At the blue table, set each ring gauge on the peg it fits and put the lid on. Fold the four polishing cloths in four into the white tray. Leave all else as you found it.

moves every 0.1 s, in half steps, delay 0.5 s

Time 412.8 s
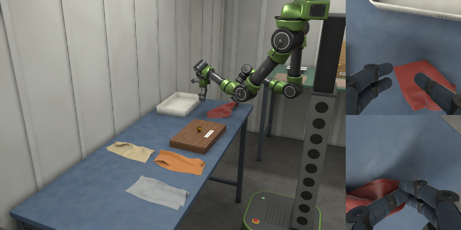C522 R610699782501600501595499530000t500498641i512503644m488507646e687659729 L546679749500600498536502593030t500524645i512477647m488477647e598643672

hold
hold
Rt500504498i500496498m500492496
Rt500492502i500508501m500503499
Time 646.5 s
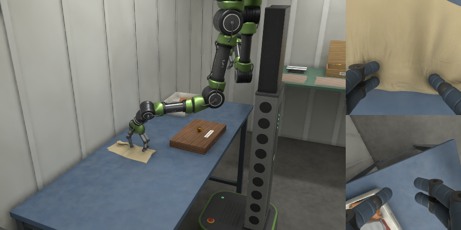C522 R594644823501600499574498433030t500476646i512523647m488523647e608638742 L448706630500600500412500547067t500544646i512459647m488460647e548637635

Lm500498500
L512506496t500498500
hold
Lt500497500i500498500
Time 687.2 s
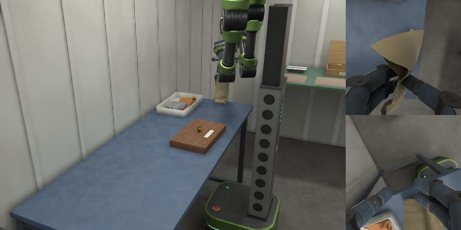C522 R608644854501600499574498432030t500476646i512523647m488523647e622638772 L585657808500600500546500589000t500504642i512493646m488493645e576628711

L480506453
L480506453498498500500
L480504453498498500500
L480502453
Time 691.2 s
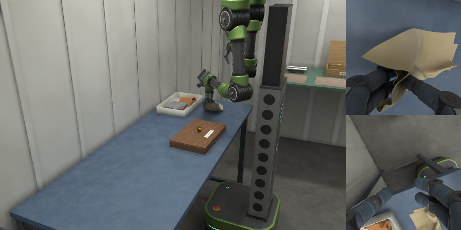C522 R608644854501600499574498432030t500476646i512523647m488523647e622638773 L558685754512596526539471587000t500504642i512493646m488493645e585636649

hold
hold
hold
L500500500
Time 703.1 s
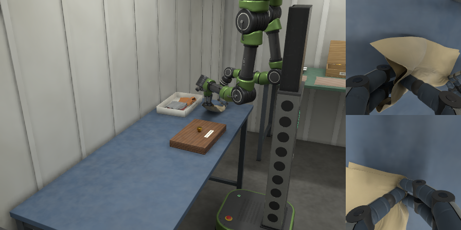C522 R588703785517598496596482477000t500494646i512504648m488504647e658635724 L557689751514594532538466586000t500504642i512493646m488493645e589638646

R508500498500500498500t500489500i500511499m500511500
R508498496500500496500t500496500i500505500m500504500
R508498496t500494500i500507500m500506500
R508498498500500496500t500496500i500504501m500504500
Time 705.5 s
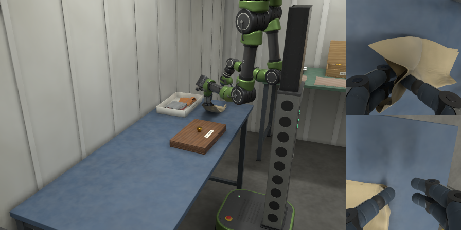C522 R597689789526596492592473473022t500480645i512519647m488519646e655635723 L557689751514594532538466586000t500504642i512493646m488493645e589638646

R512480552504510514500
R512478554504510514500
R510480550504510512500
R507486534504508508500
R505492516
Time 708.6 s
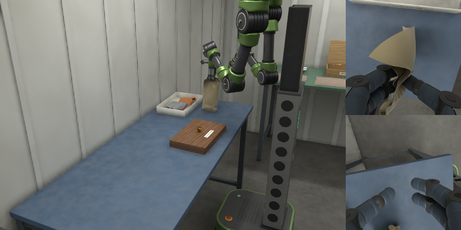C522 R608669815502600498586497449022t500480645i512519647m488519646e643637727 L563650767501600502541498591000t500504642i512493646m488493645e580631676

R514480510500506500500t500498500i500503500m500503500 L459452473500492500500
R514480512i500502500 L455464472500494500500
R516482509500504500500t500497500i500503500m500503500 L449474472500494500500
R516482507500504500500t500498500i500502500 L445486470
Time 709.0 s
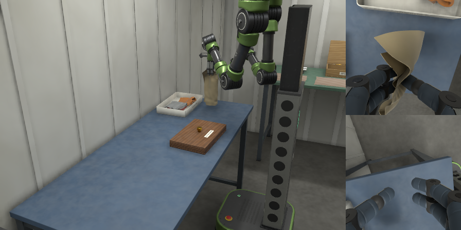C522 R611665818500600500584500445024t500479645i512520647m488520646e642637728 L559639766500600500538500592000t500504642i512493646m488493645e578629680

R516482507500506500500t500497500i500503500m500503500 L441492468498496500500
R514480508i500502500 L439496466
R514480510500506500500t500497500i500503500m500503500 L439498468500496502500
R514480508i500502500 L439498468500496502500
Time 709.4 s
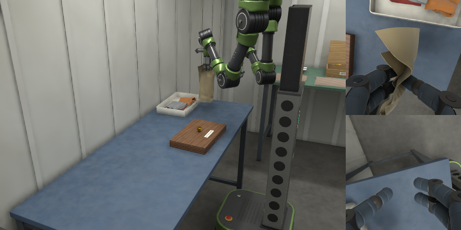C522 R613662820499600500582500443029t500476645i512523647m488523646e641638731 L552631762500600500534500594000t500504642i512493646m488493645e574627682

R516480509500506500500t500497500i500503500m500503500 L439500468
R516480507i500502500m500502500 L441498470500498500500
R516482507502506500500t500497500i500503500m500503500 L443500474
R514482508t500498500i500502500m500502500 L449498480500502500500
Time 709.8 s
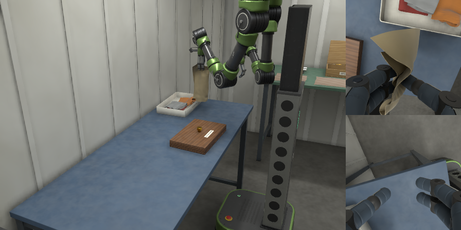C522 R616659822499600500580500440035t500473645i512526647m488526647e640638733 L542629757500600500532500595000t500504642i512493646m488493645e570627681

R514482508500506500500t500497500i500503500m500503500 L453498484500504500500
R516480509t500498500i500502500m500502500 L456498488500506500500
R516480509500506500500t500497500i500503500m500503500 L458498489500508500500
R516482509t500498500 L460500489500508500500
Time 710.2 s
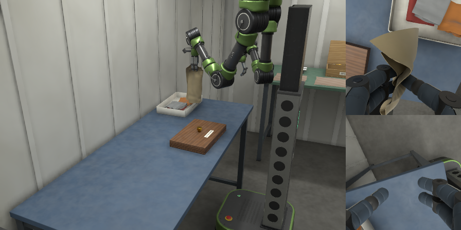C522 R618656824499600500578500438041t500470646i512528647m488528647e640638736 L531629752500600500530500595000t500504642i512493646m488493645e565626680

R514482506500504498500 L464498491500508502500
R510486504 L474498493
R506492500500502500500 L488498494
hold
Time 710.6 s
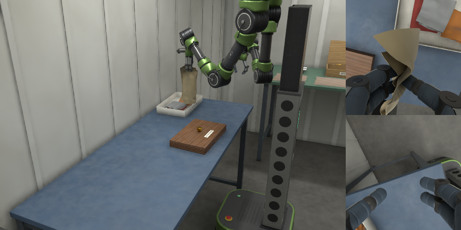C522 R621653826499600500576501436046t500468645i512531647m488531647e639638739 L522629750500600500532500595000t500504642i512493646m488493645e561625679

hold
R500498498
R500498498
B503498500
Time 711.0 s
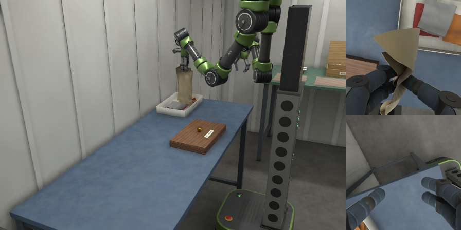C522 R623650827500600500575500434050t500466645i512533647m488533647e639638742 L516629749500600500536500593000t500504642i512493646m488493645e557623680

B513492500
B527484501
B539477501
L492506512500500498500 B544473501
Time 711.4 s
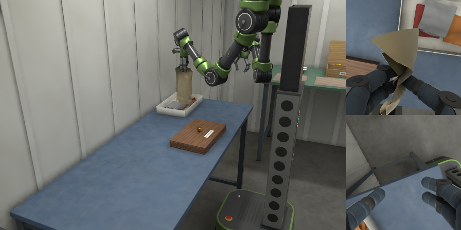C522 R623650828499600500575500433050t500466645i512533647m488533647e639638742 L515629749500600500536500593000t500504642i512493646m488493645e557623680

L492506512 B544473501
B537477501
B526484500
hold
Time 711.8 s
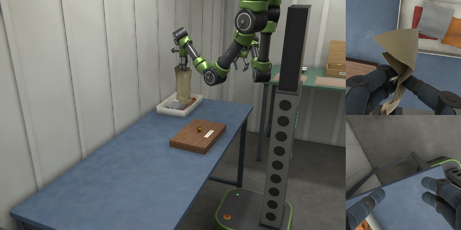C522 R621649831499600501575501434050t500466645i512533647m488533647e636638747 L513629752499600500536500593000t500504642i512493646m488493645e554623685

hold
hold
hold
hold
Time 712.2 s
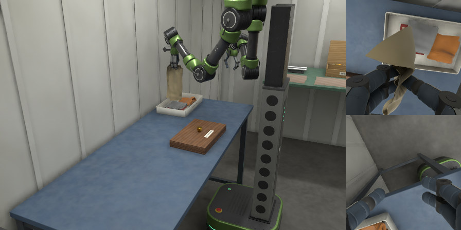C522 R606651852500600499575500434050t500466645i512533647m488533647e624638764 L499630772501600500536500593000t500504642i512493646m488493645e542623702

hold
hold
hold
hold
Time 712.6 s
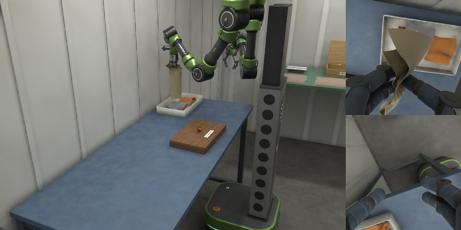C522 R607650851499600500575501434050t500466645i512533647m488533647e622638766 L500629772500600501536499593000t500504642i512493646m488493645e541623704

hold
hold
hold
hold
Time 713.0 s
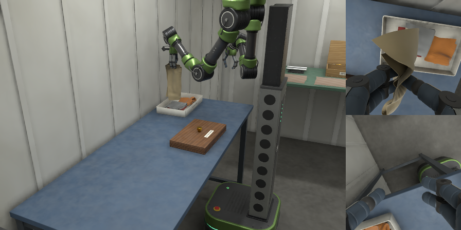C522 R606651853500600500575500434050t500466645i512533647m488533647e622638767 L498630774500600500536500593000t500504642i512493646m488493645e540623704

hold
hold
hold
hold
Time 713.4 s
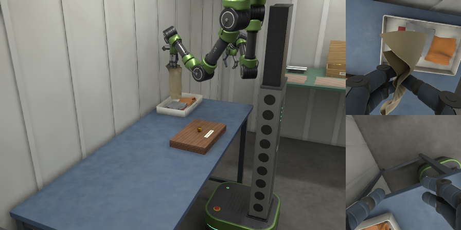C522 R606650852499600500575501434050t500466645i512533647m488533647e622638766 L499629773500600500536500593000t500504642i512493646m488493645e541623704

hold
hold
L500512502500502500500
L500526506500504500500
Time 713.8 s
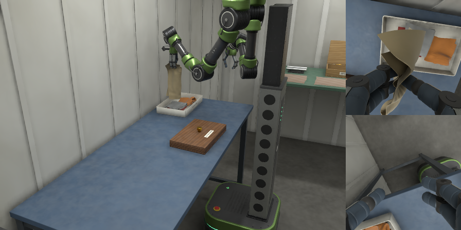C522 R606650853499600500575500434050t500466645i512533647m488533647e622638767 L498630773500600500536500593000t500504642i512493646m488493645e541623704

L500538508500506500500
R502498496 L500538508
L500538508500506500500
L500536508
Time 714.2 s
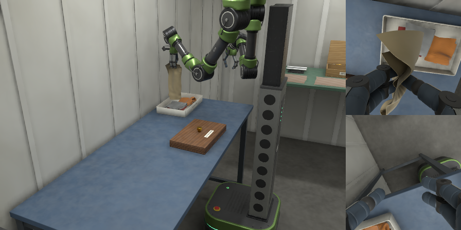C522 R606650852499600500575500434050t500466645i512533647m488533647e622638766 L499629773500600500536500593000t500504642i512493646m488493645e541623704

L502536510500504500500
L504534510
L504532512
L506530512
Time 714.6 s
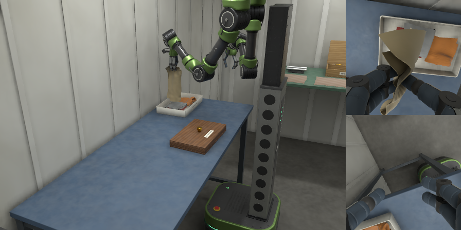C522 R606650852499600500575500434050t500466645i512533647m488533647e622638767 L498635775500600500538500592000t500504642i512493646m488493645e542624704

L508528512
L508526512
L511524516
L511520520
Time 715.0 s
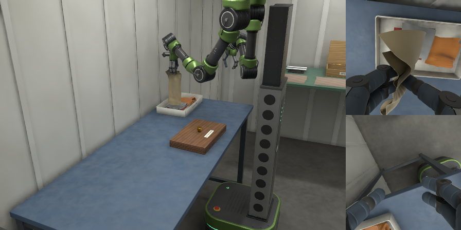C522 R606650852499600500575500434050t500466645i512533647m488533647e622638766 L499641777500600500541500591000t500504642i512493646m488493645e543624703

L513516528
L515512531
L515508533
L517506535
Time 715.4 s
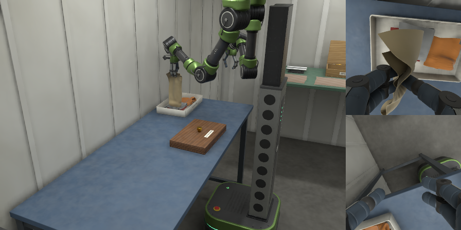C522 R606650852499600500575500434050t500466645i512533647m488533647e622638766 L500647779500600500541500591000t500504642i512493646m488493645e544625703

L517506535
L517506535
L517506535
L517506535
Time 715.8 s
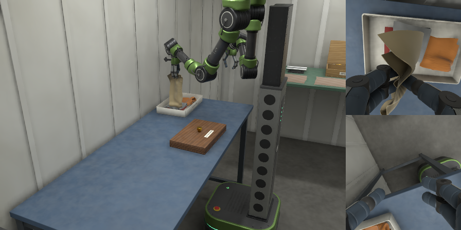C522 R606650852499600500575500434050t500466645i512533647m488533647e622638766 L502650784500600500541500591000t500504642i512493646m488493645e545624705

L515506533
L515506531
L513506530
L513506528
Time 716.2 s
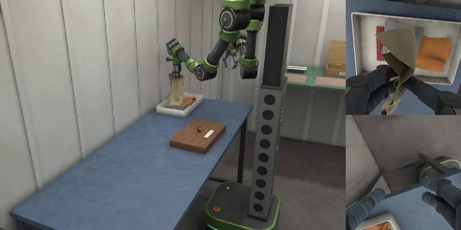C522 R606650852499600500575500434050t500466645i512533647m488533647e622638766 L504652791500600499541500591000t500504642i512493646m488493645e545623708

L513506528
L515506527
L513506528
L513506528
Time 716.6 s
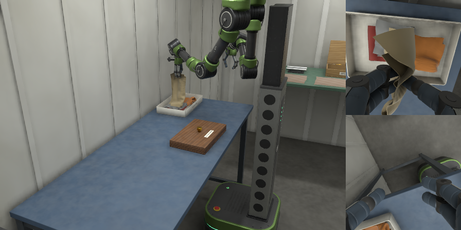C522 R606650852499600500575500434050t500466645i512533647m488533647e622638766 L507653797500600499541500591000t500504642i512493646m488493645e546621712

L513506528
L513506528
L513506528
L513504526
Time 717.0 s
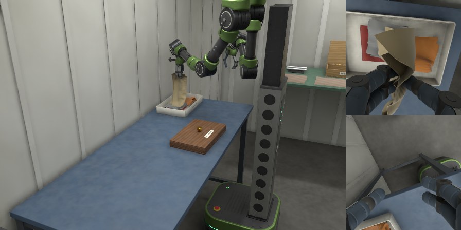C522 R606650852499600500575500434050t500466645i512533647m488533647e622638766 L509654802500600500541500591000t500504642i512493646m488493645e546619715

L511504518
hold
hold
hold
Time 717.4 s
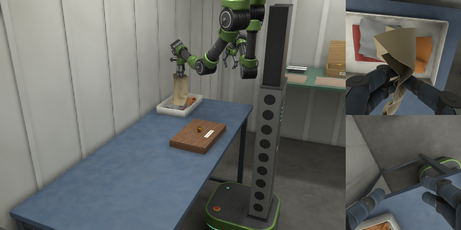C522 R606650852499600500575500434050t500466645i512533647m488533647e622638766 L511656808500600499541500591000t500504642i512493646m488493645e546617718

hold
L500498496
hold
hold
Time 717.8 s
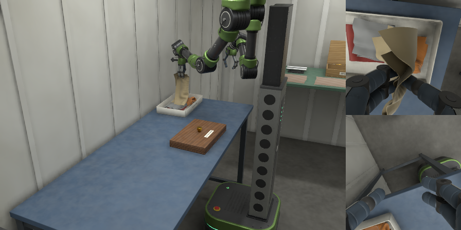C522 R606650852499600500575500434050t500466645i512533647m488533647e622638766 L513657812500600500541500591000t500504642i512493646m488493645e546615721

hold
hold
L504504506
L506512514
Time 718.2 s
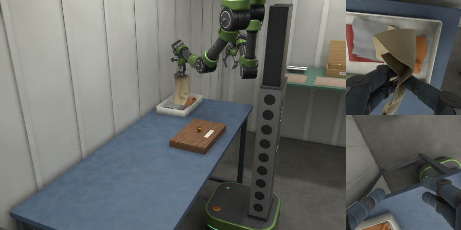C522 R606650852499600500575500434050t500466645i512533647m488533647e622638766 L513657812500600500541500591000t500504642i512493646m488493645e546615721

L511518522
L511520522
L511520522
L511520522
L511518522
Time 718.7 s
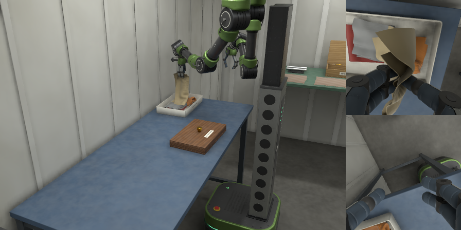C522 R606650852499600500575500434050t500466645i512533647m488533647e622638766 L513657812500600500541500591000t500504642i512493646m488493645e546615721

L511520522
L511520522
L509520522
L509520522
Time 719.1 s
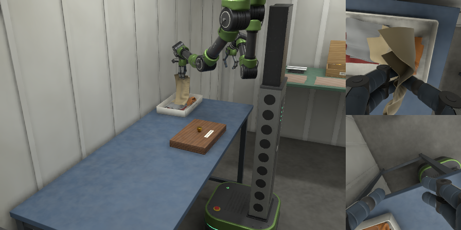C522 R606650852499600500575500434050t500466645i512533647m488533647e622638766 L514661816500600500541500591000t500504642i512493646m488493645e546613723

L509520520
L511520522
L511522520
L511520520
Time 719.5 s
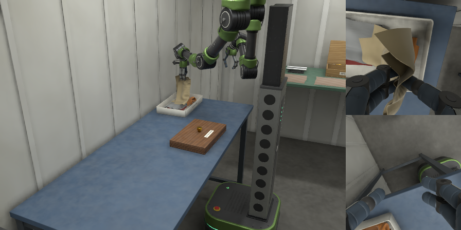C522 R606650852499600500575500434050t500466645i512533647m488533647e622638766 L516664820500600500541500591000t500504642i512493646m488493645e547610727

L509520518
L506512512
hold
hold
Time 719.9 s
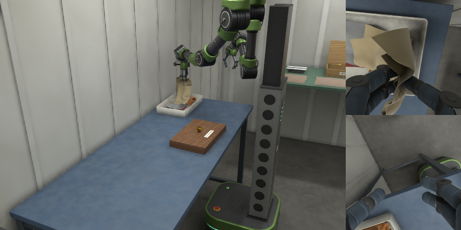C522 R606650852499600500575500434050t500466645i512533647m488533647e622638766 L517668825500600500541500591000t500504642i512493646m488493645e546607730

L502498498
hold
hold
L502494496
